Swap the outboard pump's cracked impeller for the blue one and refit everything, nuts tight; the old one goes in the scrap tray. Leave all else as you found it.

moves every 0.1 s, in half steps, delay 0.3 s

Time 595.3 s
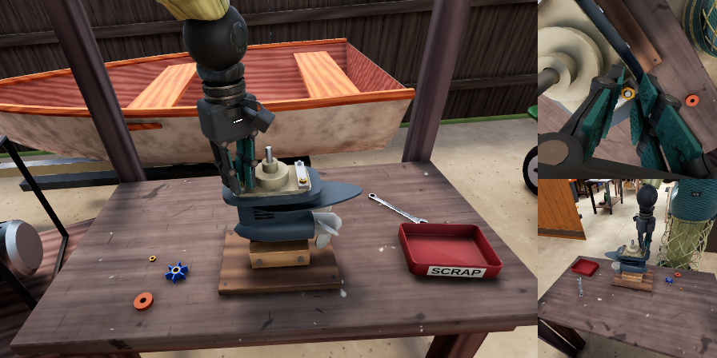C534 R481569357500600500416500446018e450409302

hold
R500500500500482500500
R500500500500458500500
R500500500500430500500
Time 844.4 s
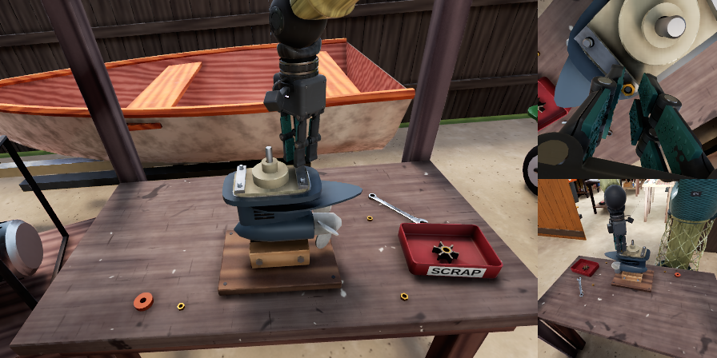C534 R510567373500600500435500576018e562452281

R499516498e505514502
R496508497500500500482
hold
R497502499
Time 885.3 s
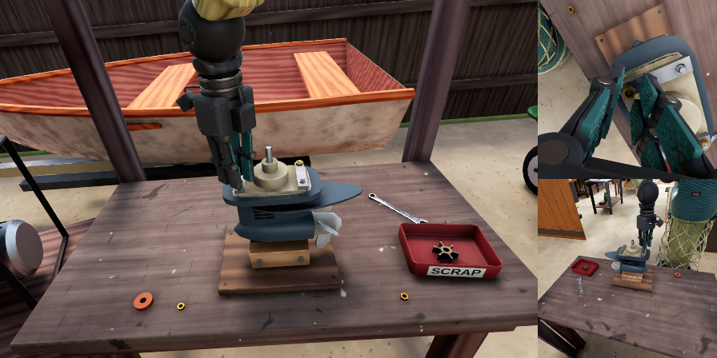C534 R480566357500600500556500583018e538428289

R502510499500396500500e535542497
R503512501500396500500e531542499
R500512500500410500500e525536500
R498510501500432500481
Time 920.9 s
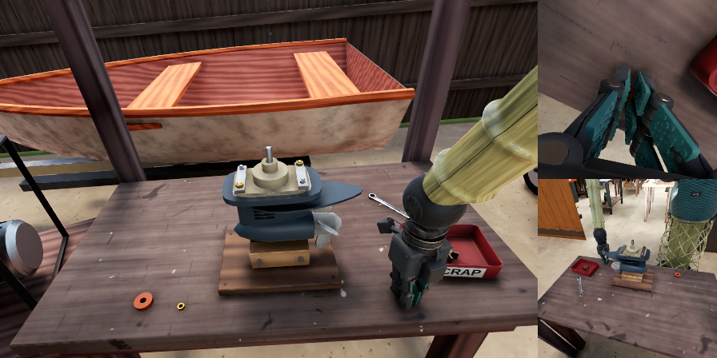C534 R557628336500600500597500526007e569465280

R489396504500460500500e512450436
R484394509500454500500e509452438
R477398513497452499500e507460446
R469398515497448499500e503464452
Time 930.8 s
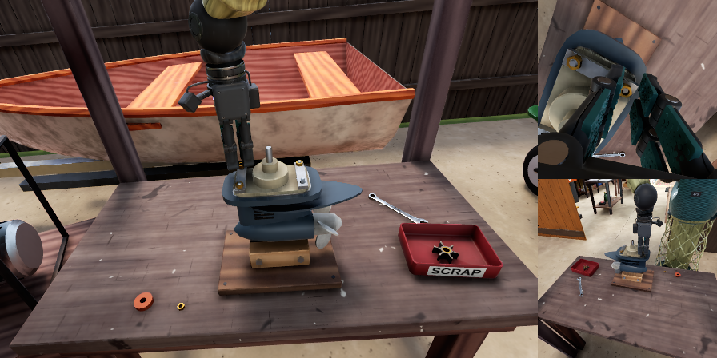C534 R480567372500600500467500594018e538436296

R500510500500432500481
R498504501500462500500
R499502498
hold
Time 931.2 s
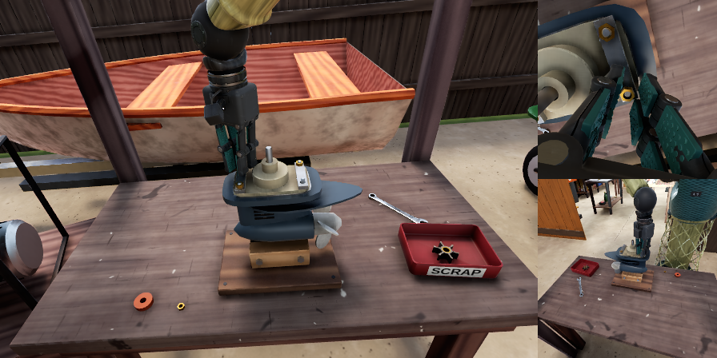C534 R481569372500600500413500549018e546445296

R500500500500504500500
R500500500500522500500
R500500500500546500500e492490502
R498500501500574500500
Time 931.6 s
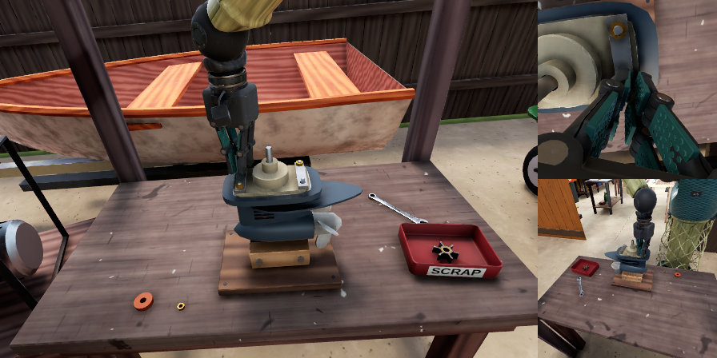C534 R481570372500600500408500540007e547447296

R498500501500594500500e473470506
R498500501500606500500
R498500501500610500500e462460505
R500500500500610500500
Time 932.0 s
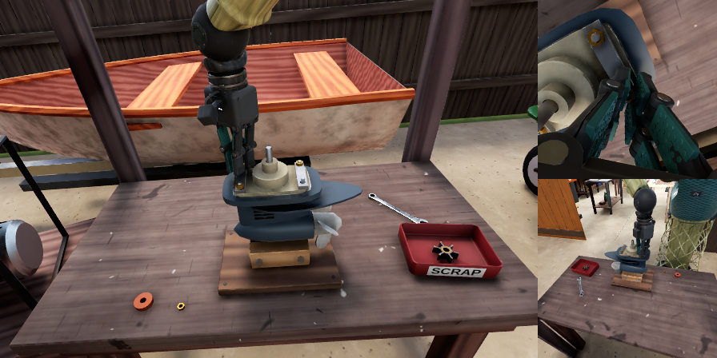C534 R481570372500600500433500574007e544444296

R500500500502612499500e454458507
R500500500502610499500
R498500501500610500500
R498500501500610500500e433456512
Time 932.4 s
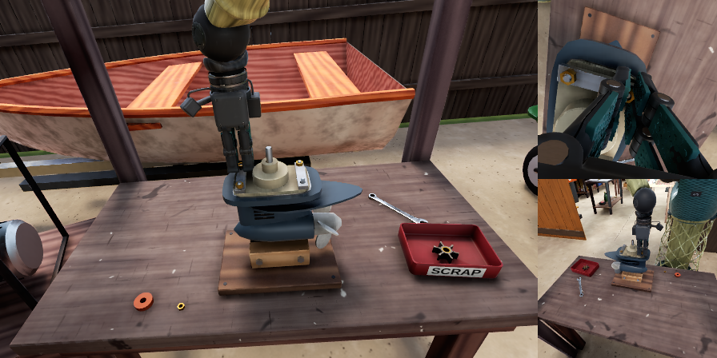C534 R481570372500600500509500600007e536436298

R498500501500610500500
R500500500500612500500e428460510
R500500500500610500500
R498500501499610498500e422466511
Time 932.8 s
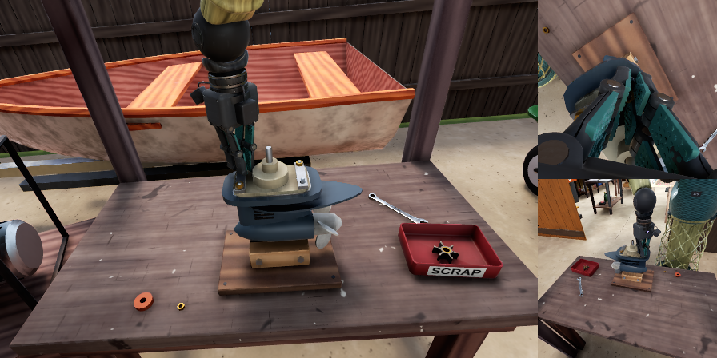C534 R481570372500600501580500561007e524426299

R498500501499610498500
R498500501500610500500
R498500501500610500500
R500500500502612499500e417480512
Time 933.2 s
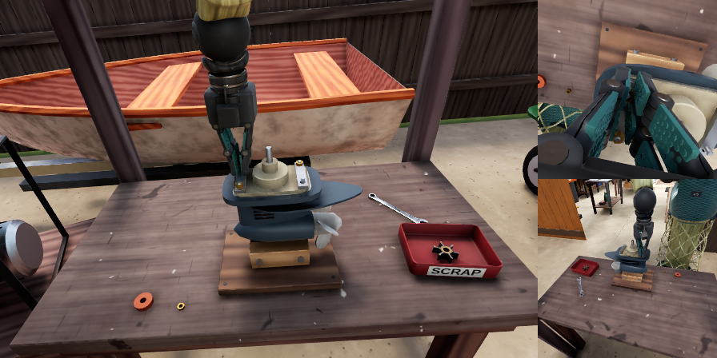C534 R481570372500600500598500481007e508419302

R500500500501612497500
R498500501500610500500
R498500501502612499500
R498500501500610500500e422498507
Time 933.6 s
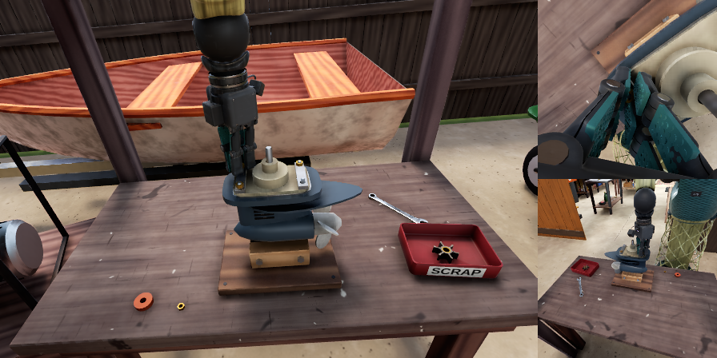C534 R481570372500600500552500415007e490414304

R498500501500610500500
R500500500502612499500e424504508
R498500501500608500500
R498500501500574500500
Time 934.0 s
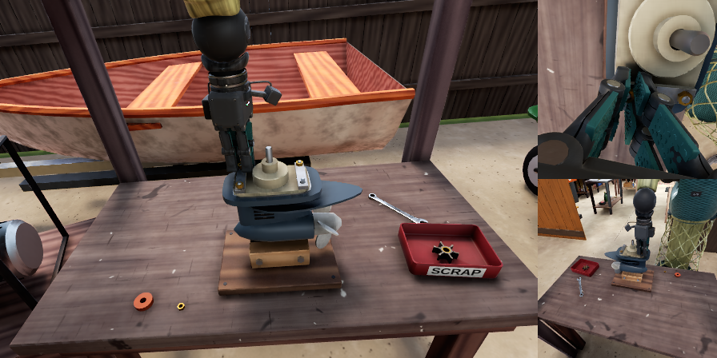C534 R481570372500600500472500404007e473412305

hold
hold
R500498500500500500511
hold
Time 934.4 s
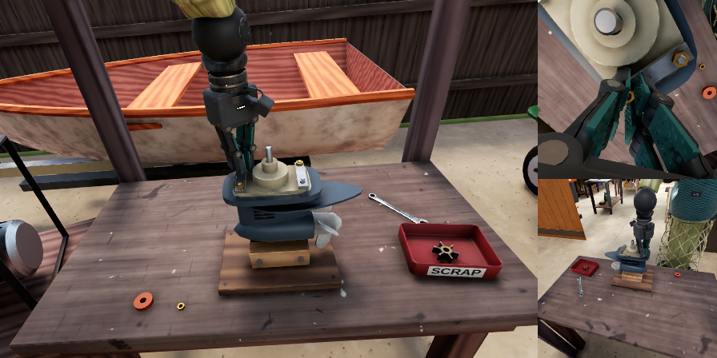C534 R481570372500600500420500440007e458414307

hold
R500500500
R500500500500496500500
R500496500500462500500
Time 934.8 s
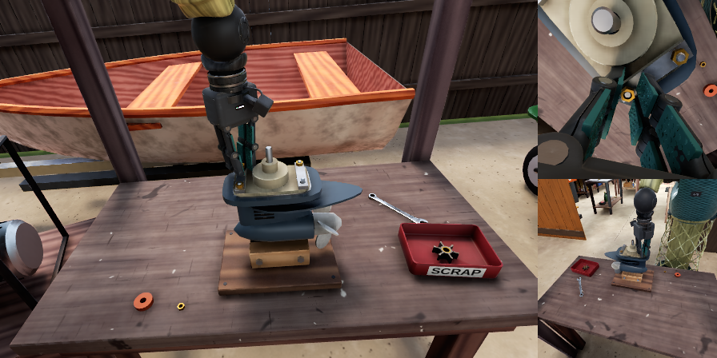C534 R481569372500600500420500440017e457414307

R498488501500418500500
R497486499500396500500e575484483
R497488499500390500500
R498492501500390500500
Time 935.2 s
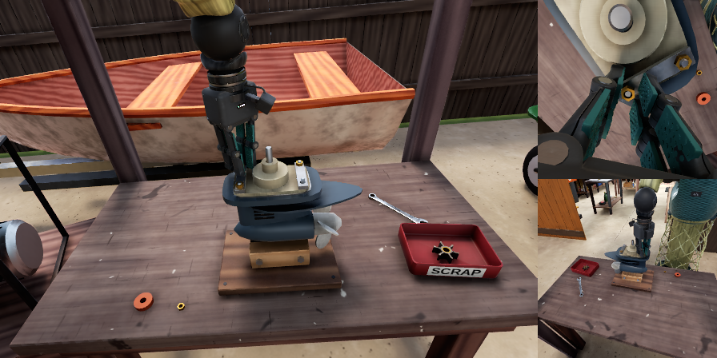C534 R481569372500600500434500425018e460413306

R498498501500390500500
R500500500500390500500
R500500500498390501500e586512491
R500500500498390501500
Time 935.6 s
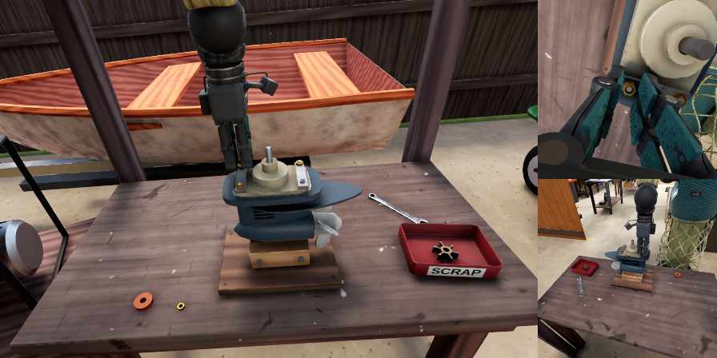C534 R480567372501600501510501401018e476410303

R500500500500390500500
R500500500500390500500e585524489
R497500499500390500500
R500500500500392500500
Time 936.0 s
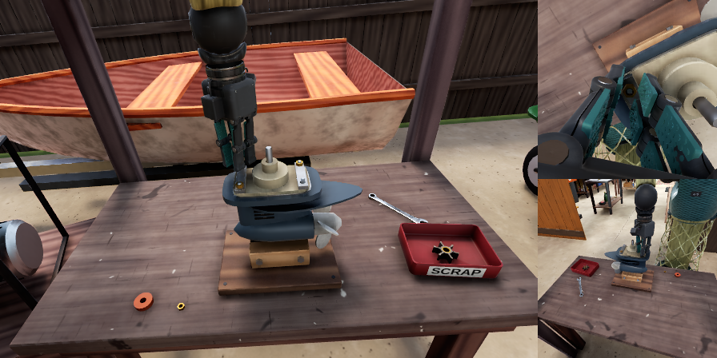C534 R480567372500600500581500441018e493413302

R500500500500392500500e581536489
R497500499500390500500
R499500498500390500500
R500502500500392500500e569546489
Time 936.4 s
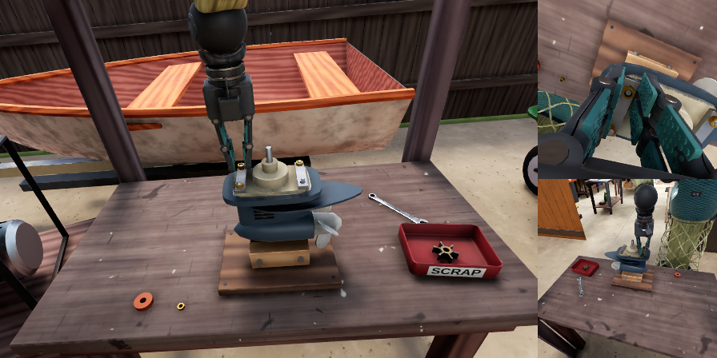C534 R480567372500600500598500520018e511418300

R500500500500390500500
R500500500500390500500
R499500498500390500500e553546493
R499502498500390500500
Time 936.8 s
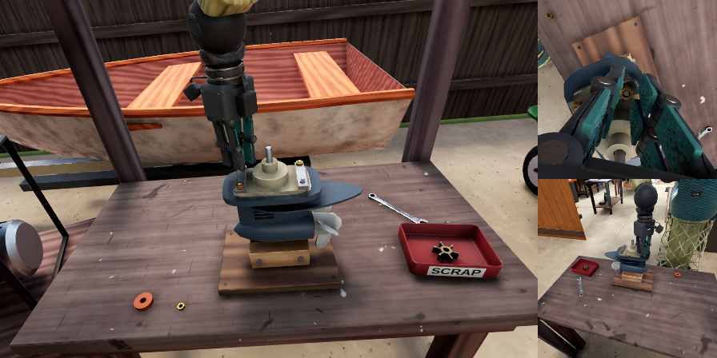C534 R480567372500600501551499586018e527427298

R500506500500390500500e545546495
R500508500500392500500
R501512497500394500500e535544497
R501510497500408500500e528536496
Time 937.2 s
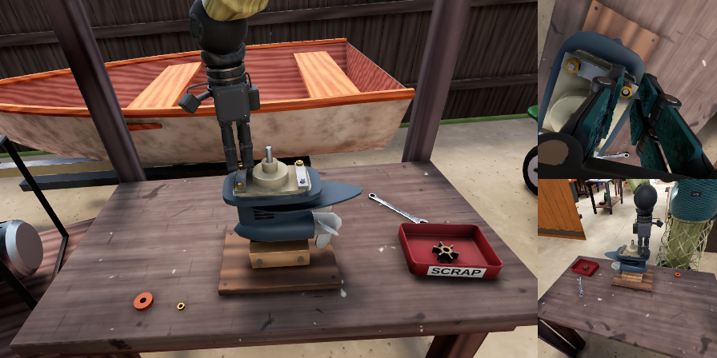C534 R480567372500600501470499596018e539437296

R500508500500428500482e520528498
R498504501500456500500e512518500
hold
R498500501500498500500
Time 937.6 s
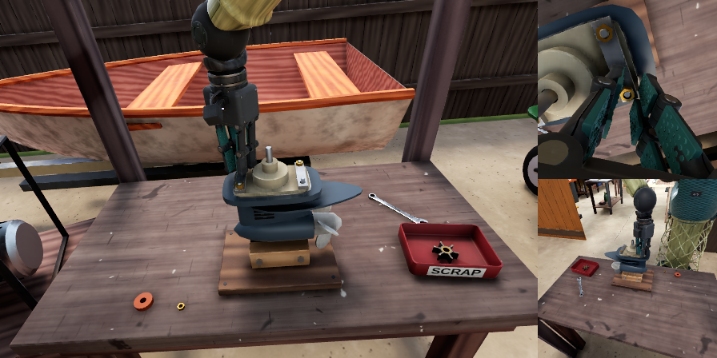C534 R481569372500600501414500551018e546446296

hold
R498500501500518500500
R498500501500542500500
R498500501500570500500e483480503
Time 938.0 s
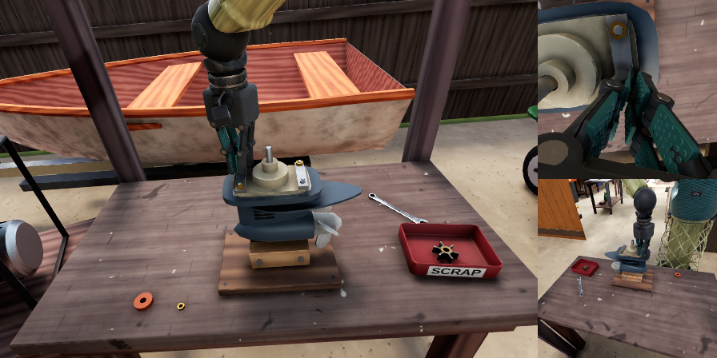C534 R481570372500600500408500539007e548448296

R498500501500592500500
R498500501500604500500e469466506
R498500501500610500500
R498500501500612500500e461460508
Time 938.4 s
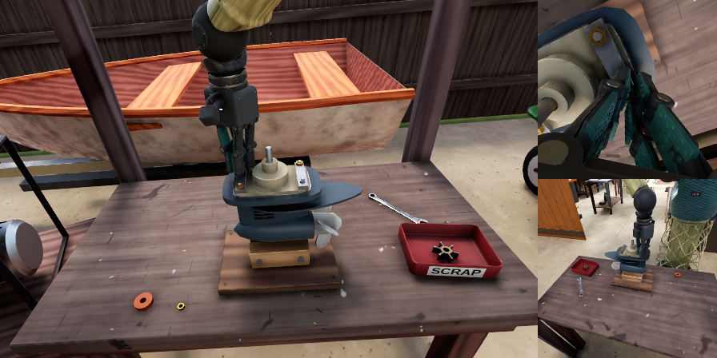C534 R481570372500600500430500571007e545445296

R498500501500612500500
R498500501500612500500e450458509
R498500501500610500500
R498500501500612500500e441458510
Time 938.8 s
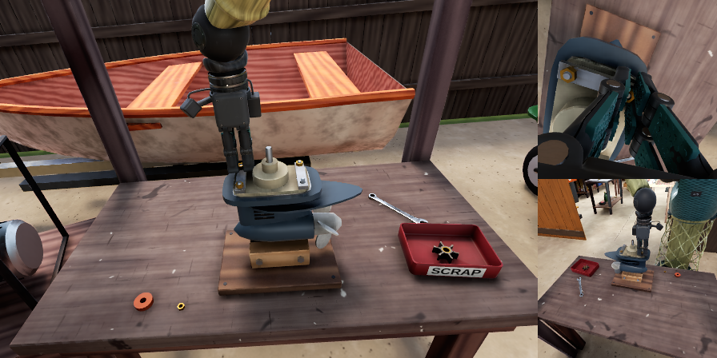C534 R481570372500600500504500600007e538437297

R498500501500612500500
R498500501500612500500e431458511
R498500501500612500500
R498500501500612500500e423464511
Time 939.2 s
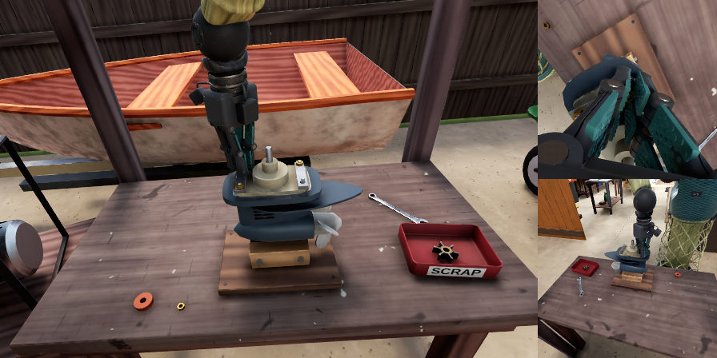C534 R481570372500600500577500564007e526428299

R498500501500612500500
R498500501500612500500e420472512
R498500501502612499500
R498500501500612500500
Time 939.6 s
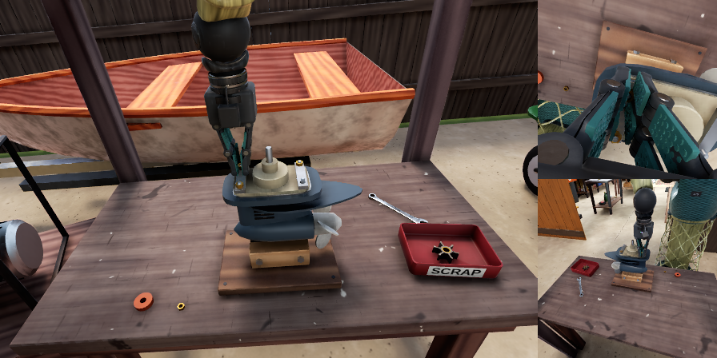C534 R481570372500600500599500486007e510420301

R498500501500612500500e421484510
R498500501501612497500
R498500501501610497500
R498500501500612500500e427496509
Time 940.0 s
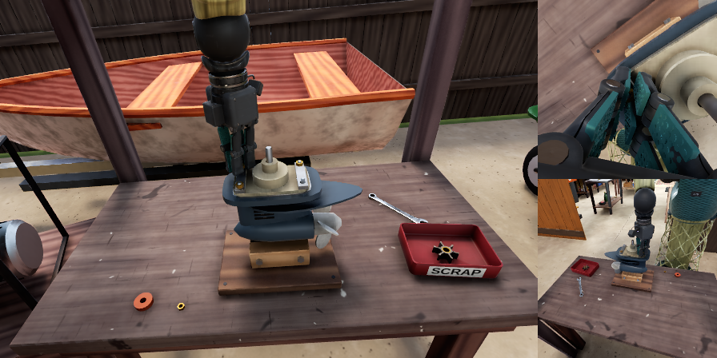C534 R481570372499600500556501417007e493414303

R498500501500612500500
R500500500500612500500
R498500501500610500500
R498500501500582500500e445504508
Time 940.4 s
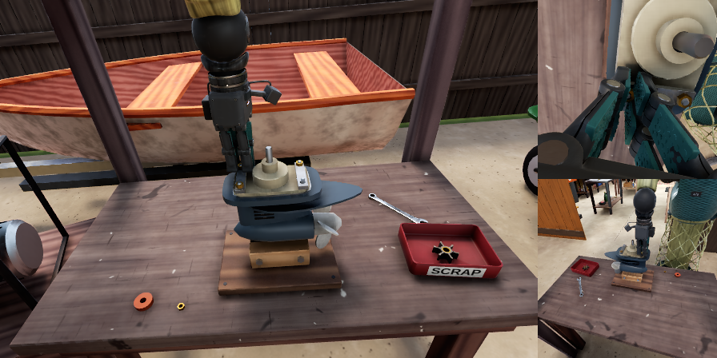C534 R481570372500600500476500403007e476412305

R498500501500536500500
hold
hold
R498500501500500500511
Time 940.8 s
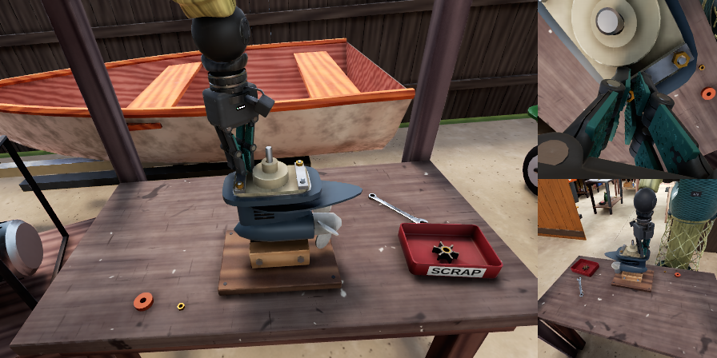C534 R481570372500600500420500439007e461413307

hold
hold
hold
R500500500500488500500
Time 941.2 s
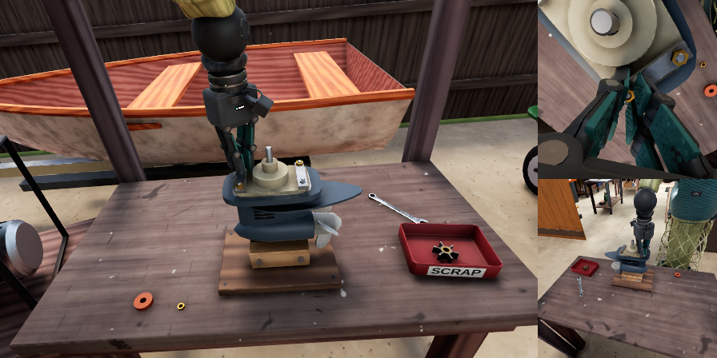C534 R481569372500600500419500441015e459413307

R499494498500448500500
R499490498500408500500
R500488500500392500500e582488482
R498490501500390500500
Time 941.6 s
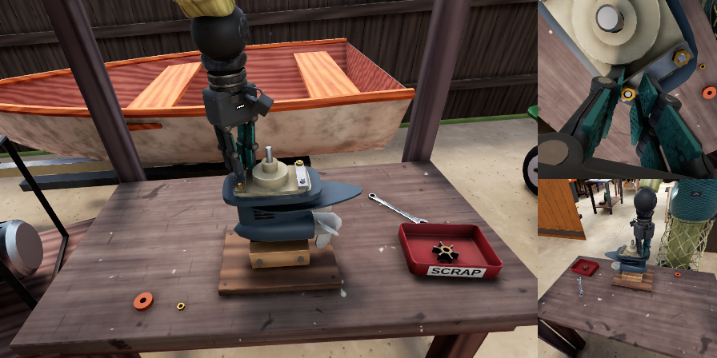C534 R481569372500600500425500434018e460413307

R498494501500390500500
R498498501500390500500
R500500500498390501500
R500500500498390501500e588514490
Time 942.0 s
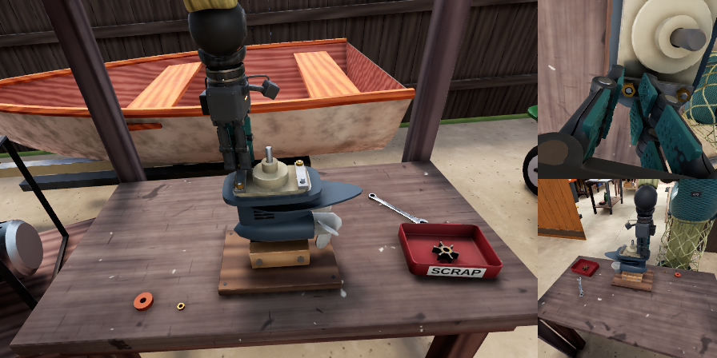C534 R480567372501600501496501400018e475411304

R500500500500390500500
R500500500500390500500
R497500499500390500500e585528489
R497500499500392500500
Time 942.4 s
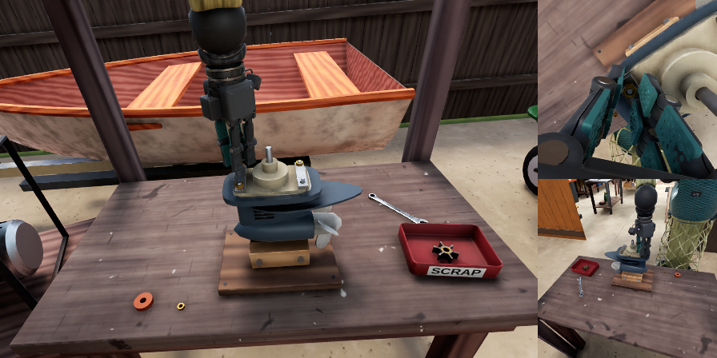C534 R480567372500600500571500430018e492413302

R500500500500392500500
R500500500500390500500e581540489
R498500501500390500500
R500500500498390501500
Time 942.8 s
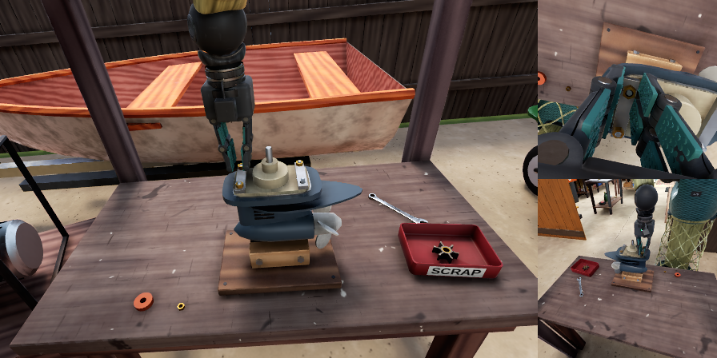C534 R480567372500600501600500506018e510418300

R500500500500390500500e565546489
R499500498500390500500
R499500498500390500500
R500500500500388500500e551546492
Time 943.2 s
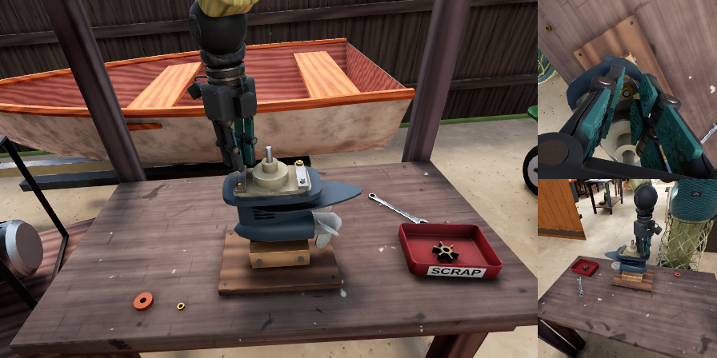C534 R480567372500600500563500578018e526427298

R500504500500388500500
R502508499500390500500e543546495
R501508497500392500500e537544496
R499508498500396500500e532540496
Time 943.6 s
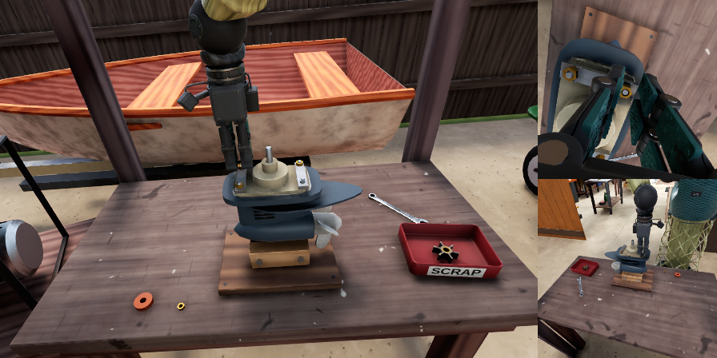C534 R480567372500600500484500599018e538436297

R500508500500414500500e522532499
R500506500500436500482e516526500
R500504500500464500500
R499502498
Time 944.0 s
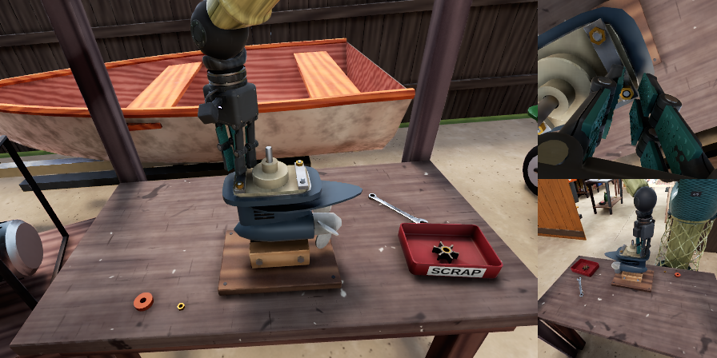C534 R481569372500600501419500559018e546446296

hold
R498500501500506500500
R498500501500526500500
R498500501500550500500
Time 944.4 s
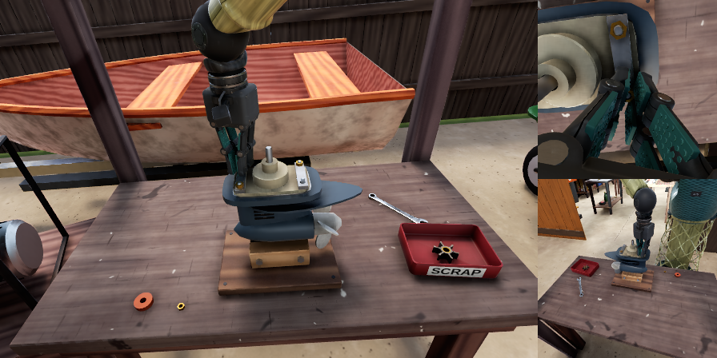C534 R481570372500600500408500539007e549449296

R498500501500576500500e481476504
R498500501500596500500
R500500500500604500500e471466505
R498500501500606500500
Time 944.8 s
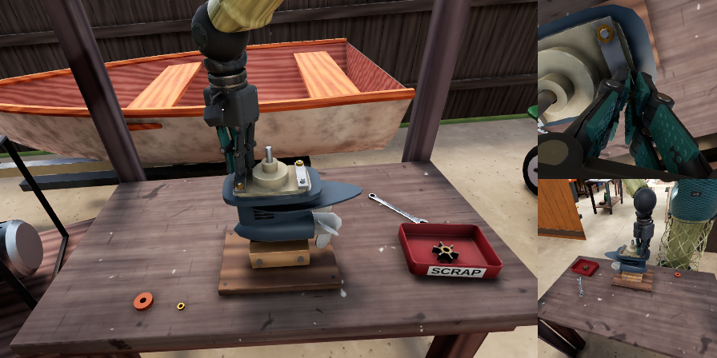C534 R481570372500600500422500562007e547447296

R498500501500608500500e463462507
R498500501500610500500
R498500501500612500500e454460507
R498500501500612500500
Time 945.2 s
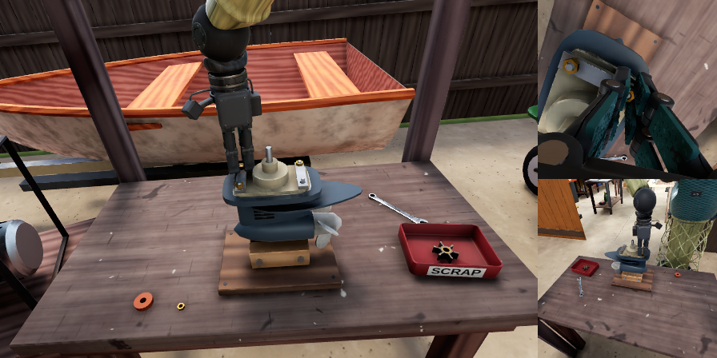C534 R481570372500600500488500599007e540440297

R498500501500610500500e444458511
R498500501500612500500
R498500501500612500500e431458511
R498500501500610500500
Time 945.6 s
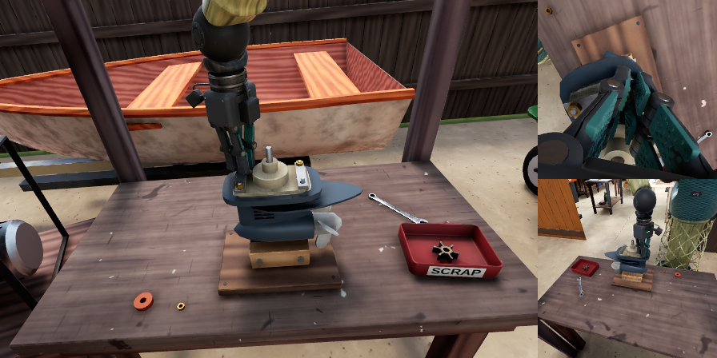C534 R481570372500600500565500576007e530431299

R498500501500612500500e424464512
R498500501499612498500
R498500501499610498500
R498500501502610499500e419474511
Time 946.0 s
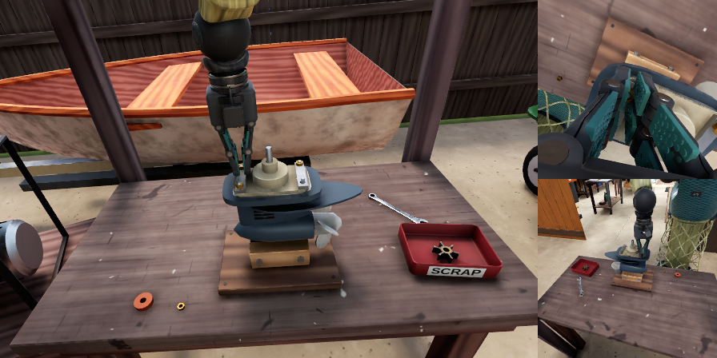C534 R481570372499600500600501502007e516422301

R498500501502612499500
R500500500502610499500
R498500501500610500500
R498500501499612498500e419490511
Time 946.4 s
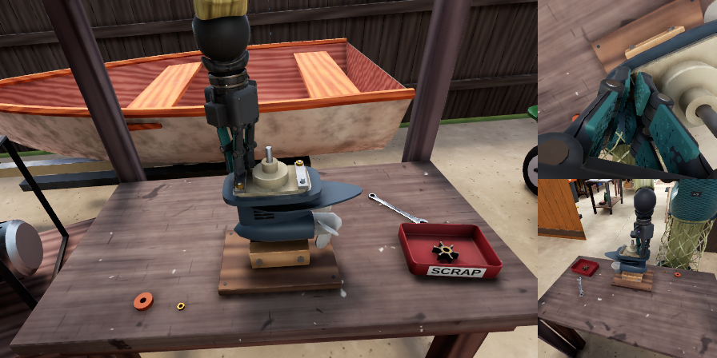C534 R481570372500600500569500427007e499416303

R498500501501610497500
R498500501502610499500
R498500501500610500500
R498500501500608500500e425504510
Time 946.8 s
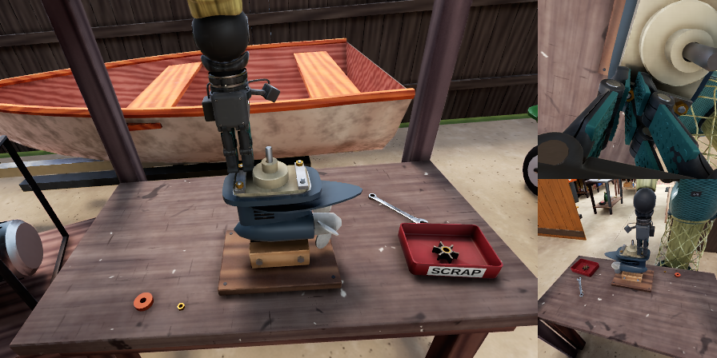C534 R481570372500600500492500400007e482413305

R498500501502572499500
R498500501502528499500
hold
hold
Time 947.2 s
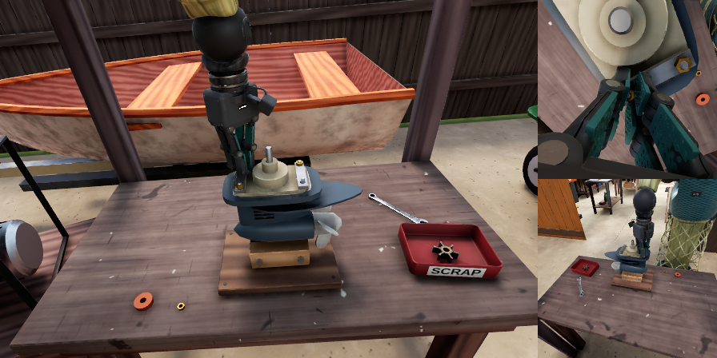C534 R481570372500600500423500436007e465413306

R498500501500498500511
hold
hold
hold
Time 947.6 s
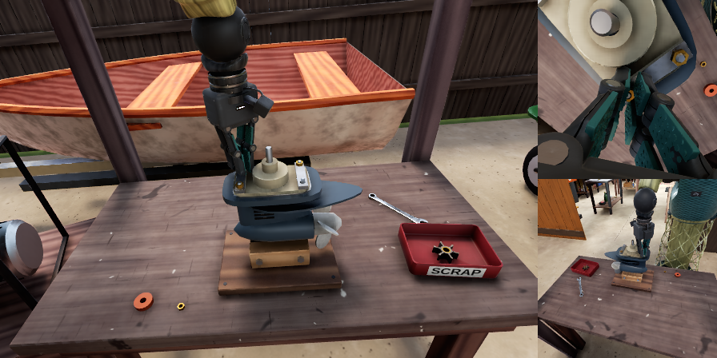C534 R481570372500600500420500441007e462413306

R500500500500482500500
R500494500500440500500
R500490500500404500500e569488484
R497488499500390500500e580490483
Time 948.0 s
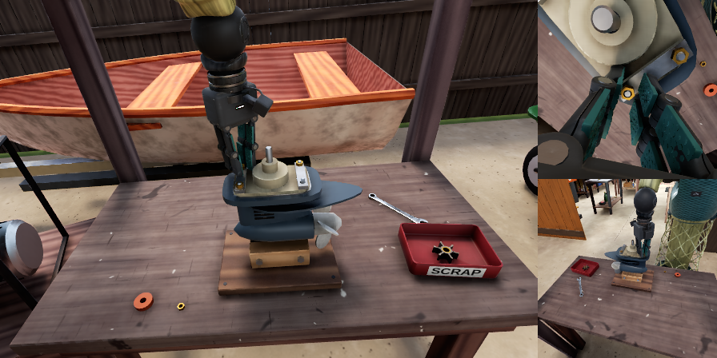C534 R481569372500600500421500439018e462413306

R497492499500388500500e579496486
R498496501500390500500e580502488
R498500501500390500500
R500500500500390500500
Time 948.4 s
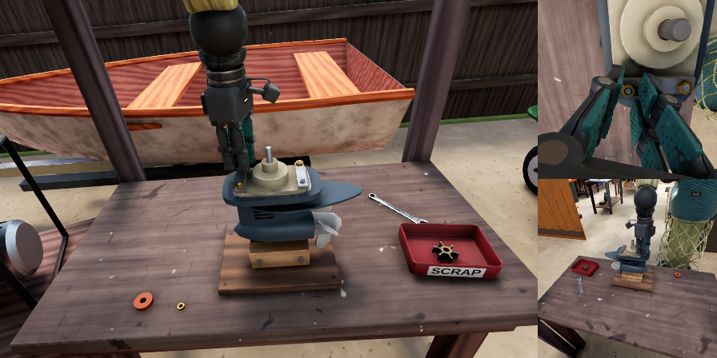C534 R480568372500600500479500402018e474411304

R500500500500390500500e584516490
R500500500500390500500
R500500500500392500500
R500500500498390501500e583530488
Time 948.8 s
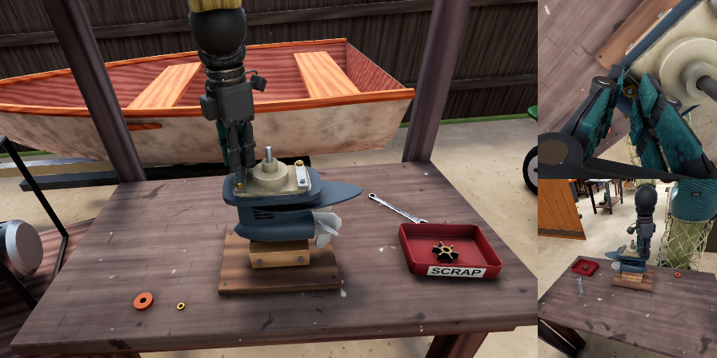C534 R480567372500600501559500419018e491412302

R499500498499390498500e585536489
R500500500500390500500
R498500501500390500500
R497502499500390500500
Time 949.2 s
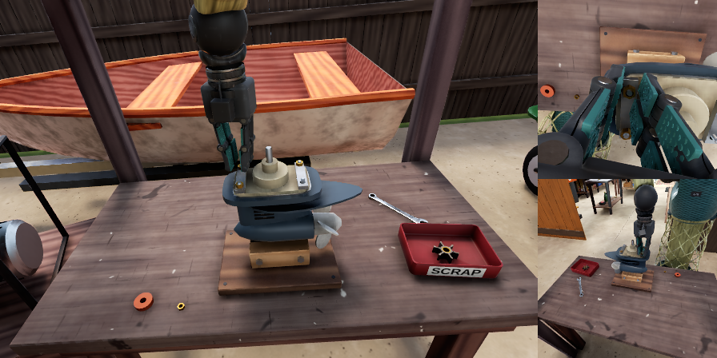C534 R480567372500600500599500489018e509418300

R497500499500390500500e567544488
R499500498500390500500
R502500499500392500500e557546491
R500500500500390500500
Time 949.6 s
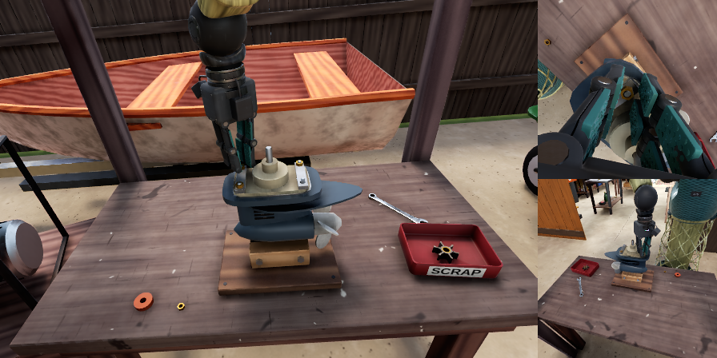C534 R480568372500600501575499567018e525426299

R498500501500390500500e546544493
R500502500499392498500
R502506499500394500500e537542496
R502508499500394500500
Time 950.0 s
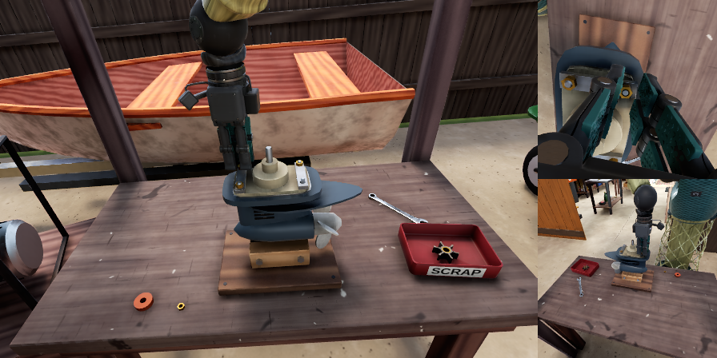C534 R480567372500600501501499600018e538436297

R501510497500400500500e530540497
R499506498500416500500e523532496
R500506500500440500481
R498502501500468500500
